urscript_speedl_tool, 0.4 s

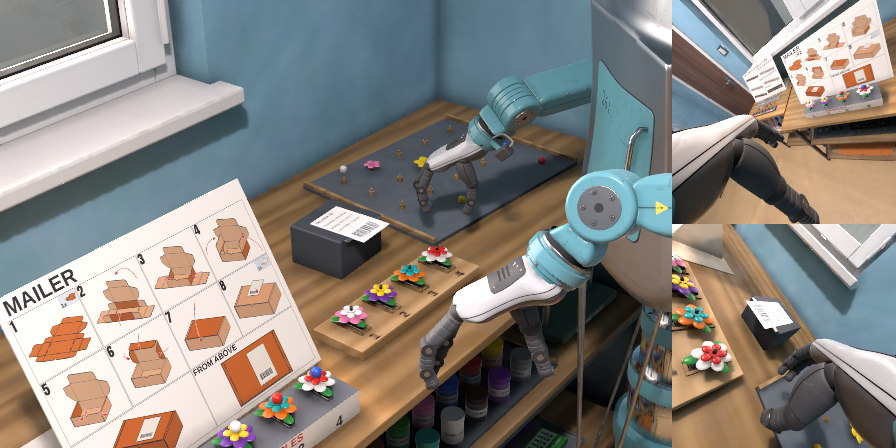R 160 892 1648, 0 100 -1, -95 0 30, 54, tips 15 13 124, 23 82 125, 6 82 125. L 131 677 895, 0 100 0, 100 0 1, 96, tips 15 12 123, 21 -106 124, 4 -106 125. Base. Camera 971, -2 49 87, 100 4 0

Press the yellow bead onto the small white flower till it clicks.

speedl(in_tool([-0.194, 0.009, 0.015, 0.00, -0.01, 0.63]), a=5) # right
rq_move(186) # right
set_thumb([0.000, 0.022, 0.000]) # right
set_index([0.000, -0.022, 0.000]) # right
set_middle([0.000, -0.021, 0.000]) # right
speedl(in_tool([0.000, 0.000, 0.000, 0.00, 0.00, 0.00]), a=5) # left
rq_move(0) # left
set_thumb([0.000, 0.000, 0.000]) # left
set_index([0.000, 0.000, 0.000]) # left
set_middle([0.000, 0.000, 0.000]) # left
set_base([0.000, 0.000, 0.000])
